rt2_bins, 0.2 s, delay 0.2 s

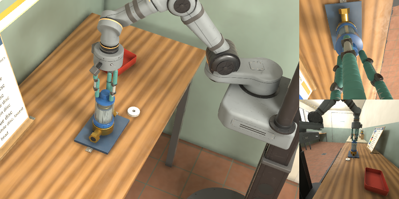R 554 241 200, 0 0 -100, -79 -61 0, 46. Camera 17 1475 1394, 21 -71 -67, -92 -38 12

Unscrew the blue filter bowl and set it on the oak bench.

0 128 128 128 127 129 37 163
